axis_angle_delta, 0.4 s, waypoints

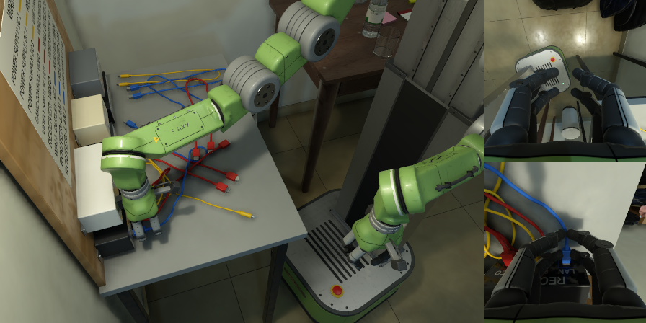R 651 -132 37, 2 3 -100, 22 97 3, 0, tips 19 -6 147, 18 9 147, -18 13 145, -18 -10 145. L 278 198 51, 0 -1 -100, 94 -35 0, 20, tips 18 18 147, 18 -18 147, -18 -18 147, -18 18 147. Base. Camera 708 364 841, -34 -53 -78, -84 54 0

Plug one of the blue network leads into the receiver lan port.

right position: 1.1 -0.3 0.1; rotation: -0.19 -0.98 -0.09 0.3; gripper: 0.0; thumb: 0.0 4.2 -3.7; index: 0.0 -5.5 -5.5; middle: 0.0 -5.3 -4.9; ring: 0.0 5.1 -4.7
left position: 0.0 0.0 0.0; rotation: 0.98 0.21 -0.02 0.1; gripper: 2.0; thumb: 0.0 -0.1 0.0; index: 0.0 -0.1 0.1; middle: 0.0 0.0 0.0; ring: 0.0 0.1 0.0
base: 0.0 0.0 0.0
